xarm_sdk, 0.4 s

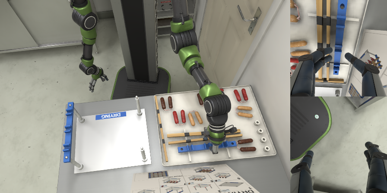R 146 -272 483, 14 -10 -99, 81 -57 17, 126, tips 0 -75 146, 12 74 147, -12 74 147. L 622 455 865, 0 0 -100, 97 24 0, 31, tips 0 24 145, 12 -23 146, -12 -23 146. Base. Camera 959 276 1820, -49 -13 -87, -15 99 -6
right.set_servo_cartesian([145.8, -272.0, 482.5, 170.2, -0.1, 54.9])
right.set_gripper_position(850)
right.move_thumb(0.0, -74.9, 145.6)
right.move_index(11.5, 73.7, 146.7)
right.move_middle(-11.5, 73.7, 146.7)
left.set_servo_cartesian([621.8, 455.0, 864.9, -179.7, 0.0, 104.0])
left.set_gripper_position(207)
left.move_thumb(0.0, 24.5, 144.9)
left.move_index(11.5, -23.4, 146.1)
left.move_middle(-11.5, -23.5, 146.5)
base.move(0.0, 0.0, 0.0)

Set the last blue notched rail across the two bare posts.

right.set_servo_cartesian([145.8, -272.1, 482.5, 170.2, -0.2, 54.9])
right.move_thumb(0.0, -74.8, 145.6)
right.move_index(11.5, 73.6, 146.8)
right.move_middle(-11.5, 73.6, 146.8)
left.set_servo_cartesian([622.9, 455.6, 830.9, -180.1, 0.0, 104.0])
left.set_gripper_position(209)
left.move_thumb(0.0, 23.7, 144.8)
left.move_index(11.5, -23.5, 146.1)
left.move_middle(-11.5, -23.0, 146.4)
base.move(0.0, -0.1, 0.0)
